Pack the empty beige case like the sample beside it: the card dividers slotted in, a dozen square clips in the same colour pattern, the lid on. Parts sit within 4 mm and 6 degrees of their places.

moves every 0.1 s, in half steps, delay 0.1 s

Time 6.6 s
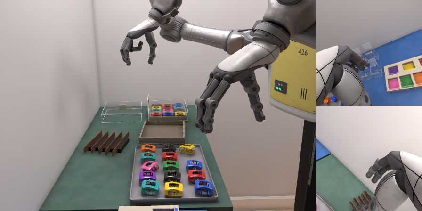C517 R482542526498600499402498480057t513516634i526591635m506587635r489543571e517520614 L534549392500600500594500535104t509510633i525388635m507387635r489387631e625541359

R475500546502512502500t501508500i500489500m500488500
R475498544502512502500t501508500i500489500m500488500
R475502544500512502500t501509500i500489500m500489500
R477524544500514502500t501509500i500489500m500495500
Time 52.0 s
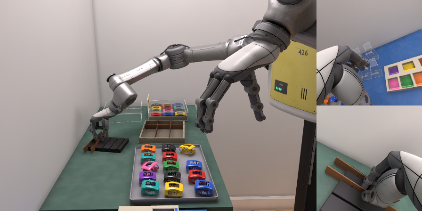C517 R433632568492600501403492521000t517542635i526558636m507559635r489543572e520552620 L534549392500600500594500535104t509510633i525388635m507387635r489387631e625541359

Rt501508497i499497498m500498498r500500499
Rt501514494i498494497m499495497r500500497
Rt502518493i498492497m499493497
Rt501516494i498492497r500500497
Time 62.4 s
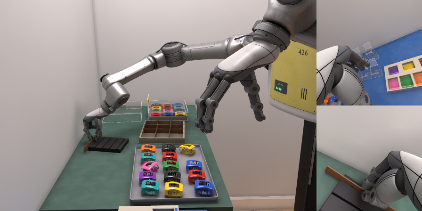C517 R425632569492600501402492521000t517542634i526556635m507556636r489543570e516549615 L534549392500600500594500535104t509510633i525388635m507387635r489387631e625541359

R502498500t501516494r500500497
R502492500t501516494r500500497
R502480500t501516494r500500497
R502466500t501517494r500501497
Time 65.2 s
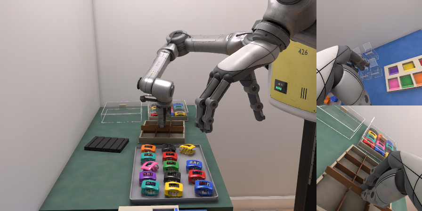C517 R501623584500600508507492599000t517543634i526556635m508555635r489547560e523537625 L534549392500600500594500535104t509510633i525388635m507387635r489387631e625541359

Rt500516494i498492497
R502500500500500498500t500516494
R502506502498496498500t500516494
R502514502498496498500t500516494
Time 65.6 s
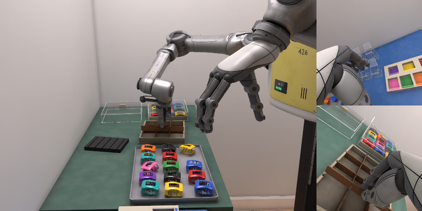C517 R501624584501600508506492599000t517543634i526556635m508555635r489547560e523538625 L534549392500600500594500535104t509510633i525388635m507387635r489387631e625541359

R502522502498498498500t500516494
R502528502t500516494
R502530502500498500500t500516494
R502524500t500516494i498493497
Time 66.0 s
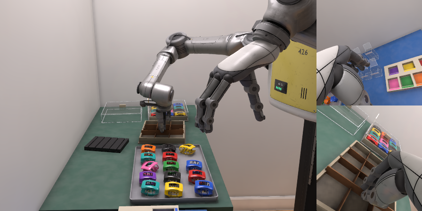C517 R501629584502600507504493600000t517543634i526556635m508555635r489547560e523540624 L534549392500600500594500535104t509510633i525388635m507387635r489387631e625541359

R502514500500500500500t500516494
R502506500t500516494
R502502500t500516494
Rt500516494
Rt500516494
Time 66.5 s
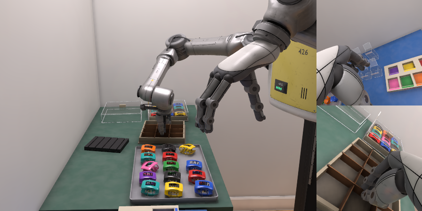C517 R501632584502600507504493600000t517543634i526556635m508555635r489547560e522542624 L534549392500600500594500535104t509510633i525388635m507387635r489387631e625541359

Rt500516494
R502498500t500516494
Rt500516494
Rt500516494
Rt500516494
Rt500510497i499496499m499495498
Rt500502500i500499500m500499500
Rt500499500i500501500m500501500
hold
Rt500500499i500501499m500501499
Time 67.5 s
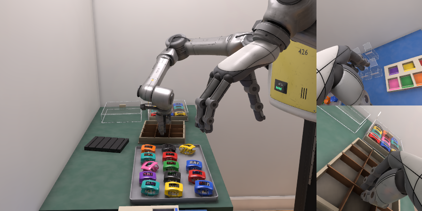C517 R501632584502600507504493600000t517541635i526557636m508557636r489547560e522542624 L534549392500600500594500535104t509510633i525388635m507387635r489387631e625541359

Rt500499500i500501500m500501500
Rt499496500i500505500m500504500
Rt499494500i500506500m500507500r500498504
Rt499496500m499506500r500497507
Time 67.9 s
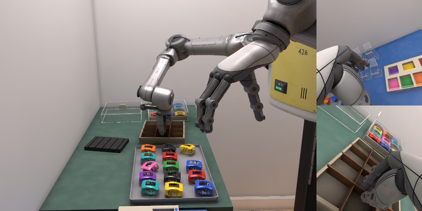C517 R501632584502600507504493600005t517539634i526560635m508559635r489547560e522542624 L534549392500600500594500535104t509510633i525388635m507387635r489387631e625541359

Rt500499500r500497507
R502496500t500502500r500499506
R502488500r500500504
R500472500r500500503
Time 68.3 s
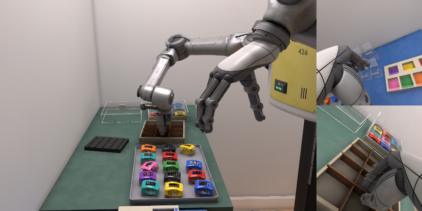C517 R501632584502600507504493600011t516537634i526564635m507564636r489543569e522542624 L534549392500600500594500535104t509510633i525388635m507387635r489387631e625541359

R500450500
R502442500
R502456500
R502476500
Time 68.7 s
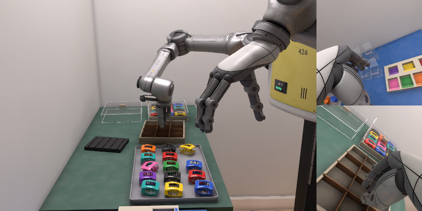C517 R501622584502600507504493600010t516538634i526564635m507564636r489543571e523537625 L534549392500600500594500535104t509510633i525388635m507387635r489387631e625541359

hold
hold
hold
hold
hold
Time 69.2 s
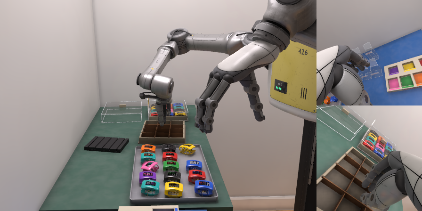C517 R501620584502600507504493600010t516538634i526564635m507564636r489543571e524535626 L534549392500600500594500535104t509510633i525388635m507387635r489387631e625541359

hold
R502498502
hold
hold
R502500500
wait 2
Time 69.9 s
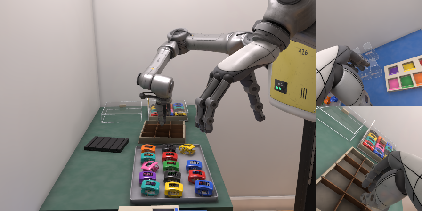C517 R501620584502600507504493600010t516538634i526564635m507564636r489543571e524535626 L534549392500600500594500535104t509510633i525388635m507387635r489387631e625541359

Rt500497501i500505502m500498498
Rt497484503i498519504m499488487
Rt494467502i496535503m499480467
Rt494459498i493540498m499485457
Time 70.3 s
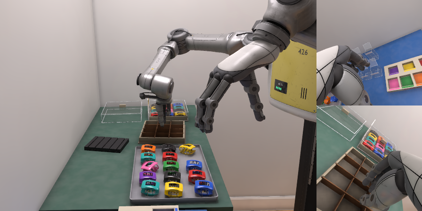C517 R501620584502600507504493600021t515529636i525576639m506556628r489543571e524535626 L534549392500600500594500535104t509510633i525388635m507387635r489387631e625541359

Rt495467496i494530495m500496461
Ri494515496m501502477
hold
hold
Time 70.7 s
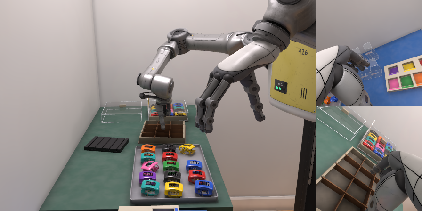C517 R501620584502600507504493600072t509491633i517612635m506547582r489543571e524535626 L534549392500600500594500535104t509510633i525388635m507387635r489387631e625541359

hold
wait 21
R503498494t500503501i500495501
R505498483t501506501i500492501e485496483 Le496500501
R512498460t502509501i500489501e470490464 Le496498501
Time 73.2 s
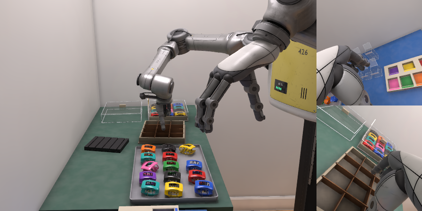C517 R501620583502600507504493600071t509491633i516609635m507547581r489543571e524535626 L534549392500600500594500535104t509510633i525388635m507387635r489387631e625541359

R519498436t502510500i500490500e458490443 Le496500501
R524498417498500500500t502509500i500490500e448490423 Le494504501
R529498404t502509500i500490500e445486408
R530498400498502502500t502510500i500489500e447482398
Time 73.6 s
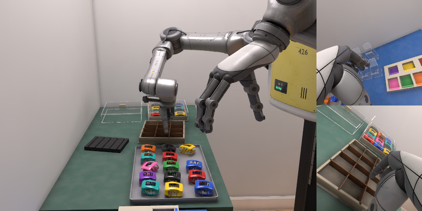C517 R505620568502600506504494600052t511503634i516596635m507547581r489543571e515533614 L534549392500600500594500535104t509510633i525388635m507387635r489387631e625540359

R528496399t502510500i500489500e452482391
R530498400498502500500t502510500i500489500e460490392
R530498400t502510500i500489500e469508398
R530500398496500499500t502509500i500489500e476506395
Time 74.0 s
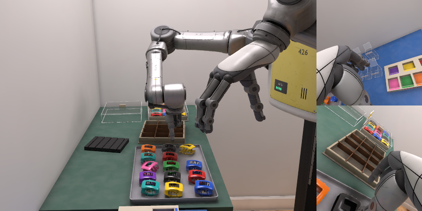C517 R511620546501600506505494600033t513515634i516582635m507547581r489543571e505530591 L534549392500600500594500535104t509510633i525388635m507387635r489387631e625540359

R530500400t501508500i500488500e482498393
R528498401t501507500i500489500e489508402
R528498401496502501500t502509500i500495500e496520407
R528498401t502510500i500496500e499520410
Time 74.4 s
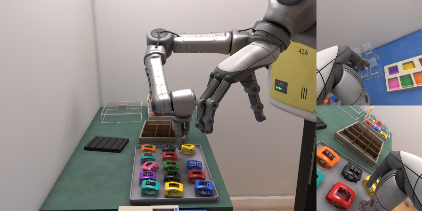C517 R517620523501600505505495600016t514525634i517569636m507547581r489543571e501531568 L535550392500600500594500535104t509510633i525388635m507387635r489387631e625540359

R529498402t500501499i500496499m500501499e508504398
R529500402496500499500t500505498i501490497m500500497r500500498e512488396
R529498402t500501500i499500500m500501500r500500501
R529500402496500501500i499503501m500500501r500500501
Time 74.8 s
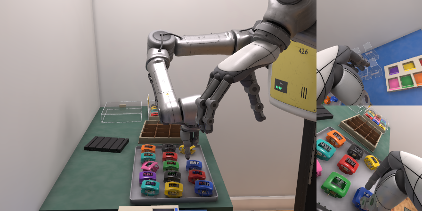C517 R523620501501600503506497600007t516531633i517562634m507547579r489543570e502532546 L534549392500600500594500535104t509510633i525388635m507387635r489387631e625540359

R527504403t500501501
R527504403496500501500i500499500
R527506405t500508498i501492497m500500498r500500498
R524506419t500502500i500501500m500500499r500501500
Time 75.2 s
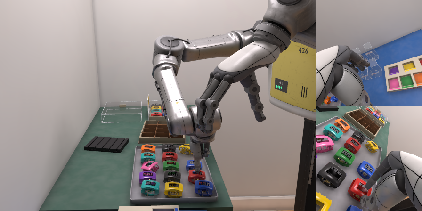C517 R530621479500600502506498600007t516533634i517565635m507547580r489543571e508536526 L534549392500600500594500535104t509510633i525388635m507387635r489387631e625540359

R519506436496502501500m500500501r500500501
R512504462m500500501r500500501
R505502483
hold
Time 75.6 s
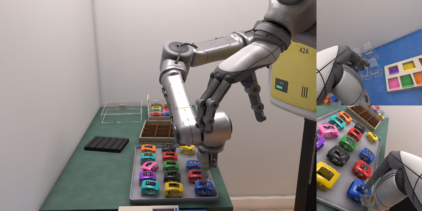C517 R533622466500600501508499600006t516535634i517566635m507547580r489543572e515539513 L535549392500600500594500535104t509510633i525388635m507387635r489387631e625540359

hold
hold
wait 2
R499500504
hold
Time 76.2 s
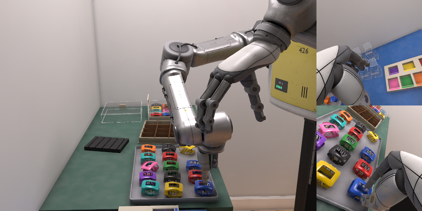C517 R533622466500600500507500600006t516535634i517566635m507547580r489543572e515539513 L534549392500600500594500535104t509510633i525388635m507387635r489387631e625540359

R501498504
hold
hold
R502506502
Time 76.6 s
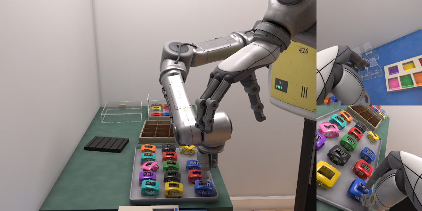C517 R533623466500600500507500600006t516535634i517566635m507547580r489543572e515539513 L534549392500600500594500535104t509510633i525388635m507387635r489387631e625540359

R502514502
R504526503
R502532502
R501526504
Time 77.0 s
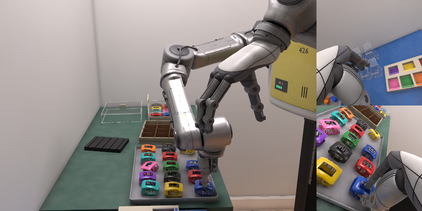C517 R533627466500600500507500600006t516535634i517566635m507547580r489543571e515541513 L534549392500600500594500535104t509510633i525388635m507387635r489387631e625540359

R501516504
R502506502
hold
Rt500501500i500498500
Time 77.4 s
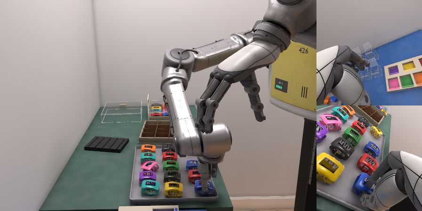C517 R533630466500600500507500600006t516535634i517566635m507547580r489543571e516544512 L534549392500600500594500535104t509510633i525388635m507387635r489387631e625540359

Rt501504500i501495500
hold
Rt501504500i501495500
Rt500501499i500498499
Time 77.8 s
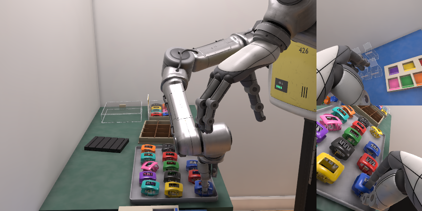C517 R533630466500600500507500600002t516537634i517563636m507547580r489543571e516544512 L534549392500600500594500535104t509510633i525388635m507387635r489387631e625540359

R502500502t500505498i500494497m500500498r500500498
Rt501510497i501490496m500500496r500500497
Rt501511497i502490497r500500497
Rt501511497m500500497r500500497
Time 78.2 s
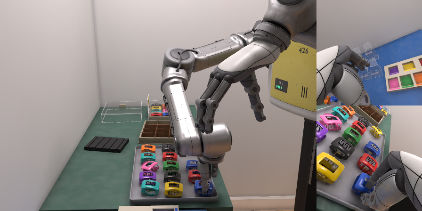C517 R533631466500600500507500600001t516538634i517562635m507547578r489544569e516544512 L534549392500600500594500535104t509510633i525388635m507387635r489387631e625540359

Rt501510497m500500497r500500497
Rt501510497m500500497r500500497
Rt501510497m500500497r500500497
Rt501510497m500500497r500501497
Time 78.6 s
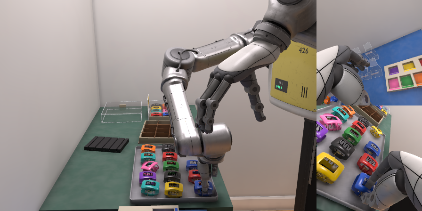C517 R533631466500600500507500600000t517538634i518562635m507548574r489544566e516544512 L534549392500600500594500535104t509510633i525388635m507387635r489387631e625540359

R502496502
R502488502t501510497m500500497r500501497
R500476502
R499456504t501510497m500500497r500501498
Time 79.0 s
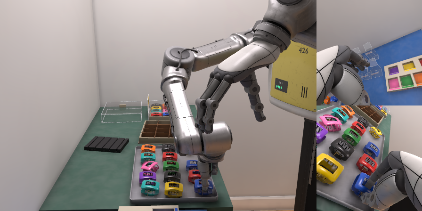C517 R533629466500600500507500600000t517538634i518562635m507548571r489545562e516544512 L534549392500600500594500535104t509510633i525388635m507387635r489387631e625540359

R500440508
R499448524e486460518
R499466547500498500500t501510497m500501499r500501499e482450527
R494482582e471456555
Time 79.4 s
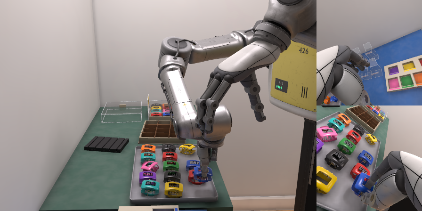C517 R533619469500600500507500600000t517538634i518562635m507548569r489546561e513536515 L535549392500600500594500535104t509510633i525388635m507387635r489387631e625540359

R490492612
R487498628
R486500634500500500500
R488500634
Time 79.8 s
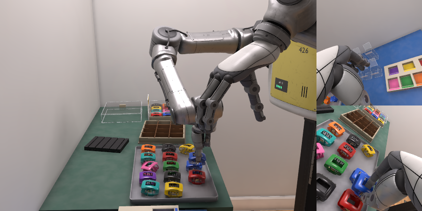C517 R530617493499600499506501600001t517538634i518562635m507549568r489546560e506528532 L534549392500600500594500535104t509510633i525388635m507387635r489387631e625540359

R490500635
R489500637
R487500636500500500500
R487500636e506476624
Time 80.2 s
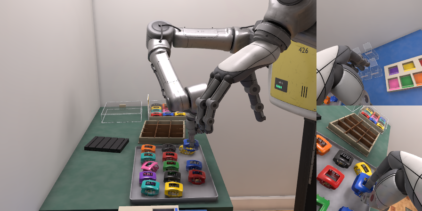C517 R528617522499600498506502600001t517538634i518562635m507549568r489546560e501524558 L534549392500600500594500535104t509510633i525388635m507387635r489387631e626540358

R489500637e516476625
R489500637e526476629
R487500636e538486636
R487500636500500500500
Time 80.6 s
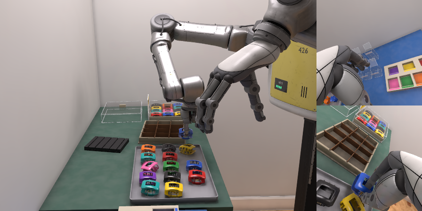C517 R525617551499600497506503600001t517538634i518562635m507549568r489546560e505519587 L534549392500600500594500535104t509510633i525388635m507387635r489387631e626540358

R487500636
R489500637
R489502637502498502500
R488504634
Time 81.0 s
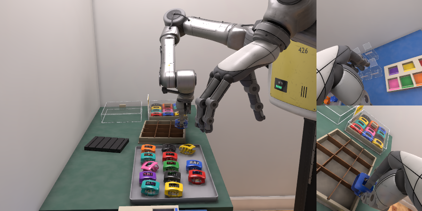C517 R522617580499600496506504600001t517538634i518562635m507549568r489546560e520514617 L534549392500600500594500535104t509510633i525388635m507387635r489387631e626540358

R489506628e595480588
R492506613502500500500
R492504590
R495504558
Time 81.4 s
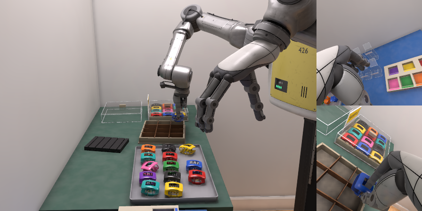C517 R520619606499600495505505600001t517538634i518562635m507549568r489546560e541510638 L534549392500600500594500535104t509510633i525388635m507387635r489387631e625540359

R498502530
hold
R502498502
hold
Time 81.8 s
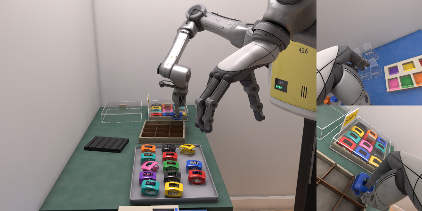C517 R519619612499600496505504600001t517538634i518562635m507549568r489546560e547510642 L534549392500600500594500535104t509510633i525388635m507387635r489387631e625540359

hold
hold
hold
R502498498
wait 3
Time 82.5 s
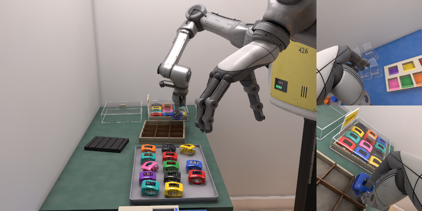C517 R519619611499600496505504600001t517538634i518562635m507549568r489546560e547510642 L534549392500600500594500535104t509510633i525388635m507387635r489387631e625540359

R502504498502504500500
R502512498504506501500
R502524498504506501500
R502532498
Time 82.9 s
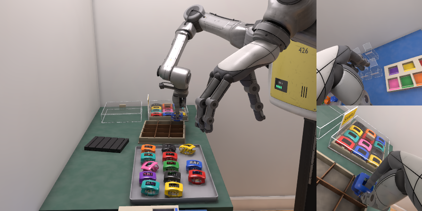C517 R520621611498600498508502600001t517538634i518562635m507549568r489546560e545511641 L534549392500600500594500535104t509510633i525388635m507387635r489387631e625540359

R502534500
R502532500
R502524502
R501512504
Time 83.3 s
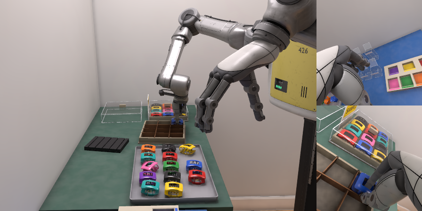C517 R520629611498600499509501600001t517538634i518562635m507549568r489546560e539514637 L534549392500600500594500535104t509510633i525388635m507387635r489387631e625540359

R504504503
hold
hold
hold
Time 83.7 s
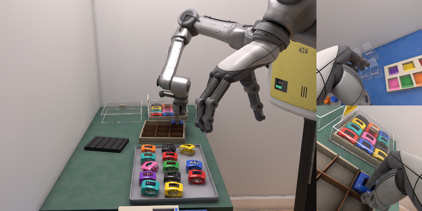C517 R520630612498600499509501600001t517538634i518562635m507549568r489546560e538515637 L534549392500600500594500535104t509510633i525388635m507387635r489387631e625540359

Rt501505499i500495499
Rt500501500i500499500
Rt500499500i500501500
hold
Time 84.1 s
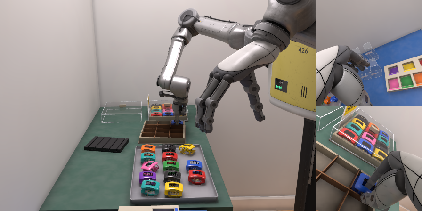C517 R520630612498600499509502600002t516538634i518563636m507549568r489546560e538515637 L534549392500600500594500535104t509510633i525388635m507387635r489387631e625540359

Rt500499500i500501500
Rt500498500
Rt500496500i500503500
Rt499495499i500503499
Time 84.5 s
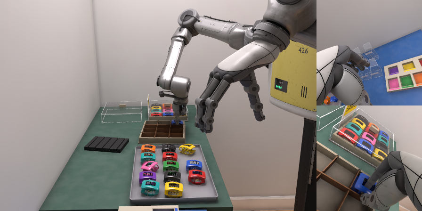C517 R520630612498600499509502600004t516536634i518564636m507549568r489546560e538515637 L534549392500600500594500535104t509510633i525388635m507387635r489387631e625540359

Rt500497500
Rt500501500
R502496500t500501500i499502500m500498504r500498505
R502494500m500499504r500497507
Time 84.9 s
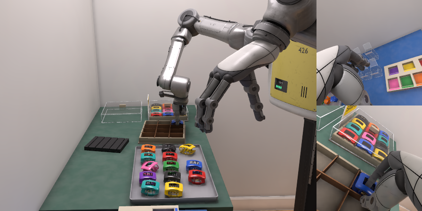C517 R520630612498600499509501600008t516533634i518567635m507549568r489546560e538515637 L534549392500600500594500535104t509510633i525388635m507387635r489387631e625540359

R501486504t500499500m500499508r500497507
R502476509t500499501m500500506r500499506
R504466511t500501501i499498501m500500508r500500505
R504460513t500502500i500498500m500500504
